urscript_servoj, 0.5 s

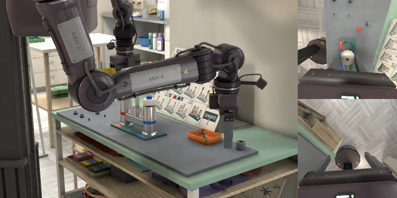R joints 12 -5 -26 87 7 -100 19, 477 -37 178, 0 0 -100, 0 -100 0, 110. L joints 3 112 -75 107 -17 6 43, 160 564 175, 0 0 -100, 78 63 0, 44. Torso joints 932. Base. Camera 335 -1282 608, -5 97 -25, 100 4 -2
servoj([0.2148, -0.0825, -0.4583, 1.5160, 0.1283, -1.7458, 0.3381]) # right
rq_move(0) # right
servoj([0.0488, 1.9628, -1.3068, 1.8652, -0.2906, 0.1086, 0.7492]) # left
rq_move(153) # left
set_torso([0.932])
set_base([0.000, 0.000, 0.0000])

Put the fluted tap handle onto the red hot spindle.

servoj([0.0420, 1.9210, -1.3061, 1.8342, -0.2882, 0.0959, 0.7426]) # left
rq_move(181) # left
set_base([0.000, 0.000, -0.0002])
